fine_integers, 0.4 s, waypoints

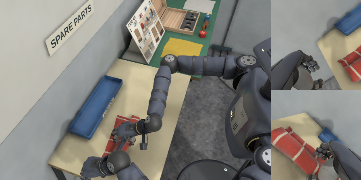R 573 38 34, 13 -4 -99, 99 -6 14, 55, tips 15 12 125, 21 82 126, 4 82 126, -13 83 122, -28 84 109. L 633 244 133, 0 0 -100, -98 21 0, 26, tips 15 -26 124, 21 -67 126, 4 -67 125, -12 -68 122, -28 -70 109. Base. Camera 437 611 1015, 10 -68 -73, -99 -14 0
57348,3845,3403,22046,20655,1100,5526,1478,1170,12459,2134,8199,12563,363,8194,12563,-1280,8260,12174,-2796,8419,10936,63346,24351,13302,-19725,24446,28,2602,1500,-2625,12430,2088,-6704,12573,410,-6749,12540,-1234,-6793,12198,-2772,-7003,10937,0,0,0

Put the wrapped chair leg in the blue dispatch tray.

57316,3882,2199,22043,20658,1114,2925,1482,2562,12461,2134,6999,12563,364,6804,12565,-1280,7060,12174,-2793,7226,10939,63341,24378,13289,-19728,24449,25,2632,1485,-2556,12424,2077,-6749,12609,432,-6695,12508,-1232,-6798,12195,-2734,-7031,10926,-8,0,-4
